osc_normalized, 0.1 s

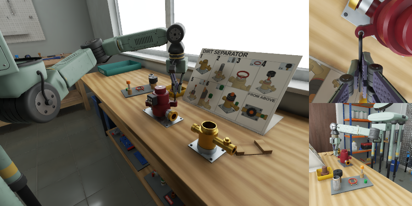R 744 -131 116, 9 3 -100, -32 95 0, 3. Base. Camera 178 -501 390, 65 61 -45, 65 -75 -7

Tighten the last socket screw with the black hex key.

[-0.002, -0.027, 0.000, 0.002, 0.000, -0.146, 1.00, 0.000, 0.000, 0.000]
